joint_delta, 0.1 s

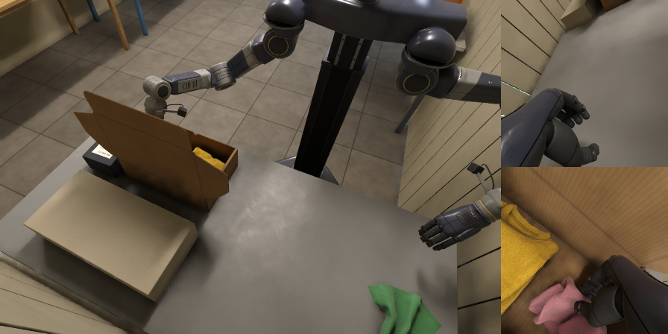R joints 81 48 -57 80 51 -79 -20, 453 -501 842, -13 0 -99, 99 0 -13, 0, tips 14 35 124, 22 49 125, 5 49 126, -13 47 121, -28 50 109. L joints 92 87 -98 89 121 -61 -64, 410 407 908, 0 0 -100, -64 76 0, 40, tips 15 -19 124, 21 -74 125, 4 -74 125, -12 -75 122, -28 -77 110. Torso joints 549. Base. Camera 918 31 1642, -55 -21 -81, -40 91 4

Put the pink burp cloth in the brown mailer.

R482496497481488518503500t505536482i497479489m500489494r500500500l500500500 Lt500500500i500500500m500500500r500500500l500500500 B500500500
